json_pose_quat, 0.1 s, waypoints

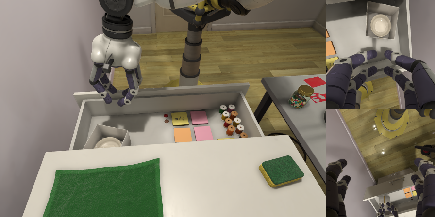R 449 129 411, 0 0 -100, -67 75 0, 202, tips 29 -117 235, 29 116 235, -29 116 235, -29 -116 235. L 780 483 201, 19 -2 -98, 76 -63 16, 20, tips 30 23 235, 29 -23 235, -29 -23 235, -29 23 235. Camera 905 1007 703, -35 -56 -75, -85 53 0
{"right": {"position": [0.449, 0.129, 0.411], "rotation": [0.001, 0.356, -0.934, -0.001], "gripper": 0.202, "thumb": [0.029, -0.117, 0.235], "index": [0.029, 0.116, 0.235], "middle": [-0.029, 0.116, 0.235], "ring": [-0.029, -0.116, 0.235]}, "left": {"position": [0.780, 0.483, 0.201], "rotation": [0.051, 0.901, 0.424, 0.080], "gripper": 0.020, "thumb": [0.030, 0.023, 0.235], "index": [0.029, -0.023, 0.235], "middle": [-0.029, -0.023, 0.235], "ring": [-0.029, 0.023, 0.235]}}

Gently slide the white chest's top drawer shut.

{"right": {"rotation": [0.000, 0.356, -0.934, 0.000]}, "left": {"position": [0.710, 0.445, 0.201], "rotation": [0.029, 0.894, 0.442, 0.072], "gripper": 0.021, "middle": [-0.029, -0.024, 0.235]}}
